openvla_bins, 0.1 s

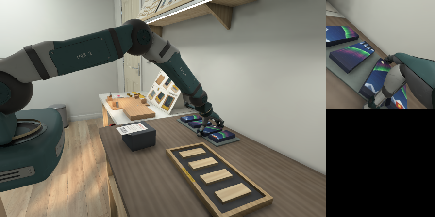R 235 118 868, -2 92 39, 86 -18 47, 96, tips 15 -23 117, 21 117 117, 5 119 119. Base. Camera 381, 3 -95 -30

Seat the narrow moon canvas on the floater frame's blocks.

128 128 128 128 128 128 255 128 127 127 128 130 127 128 127 129 128 128 128
